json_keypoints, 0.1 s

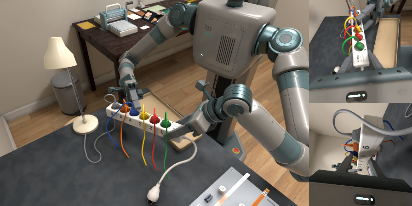R 573 -50 142, 54 83 14, 7 12 -99, 59. L 553 99 148, 21 -61 -76, -97 -21 -11, 55. Camera 954 383 708, -55 -51 -66, -68 73 0
{"right": {"points": [508.6, -149.6, 125.3, 570.4, -54.6, 181.2, 575.7, -45.0, 102.7]}, "left": {"points": [527.6, 172.7, 239.2, 516.9, 91.2, 144.1, 589.7, 106.6, 152.1]}}

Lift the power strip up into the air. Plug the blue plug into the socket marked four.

{"right": {"points": [509.1, -149.2, 122.3, 571.4, -53.9, 173.5, 575.8, -45.0, 105.5]}, "left": {"points": [525.8, 173.6, 237.8, 521.7, 92.7, 143.6, 584.3, 106.1, 151.5]}}
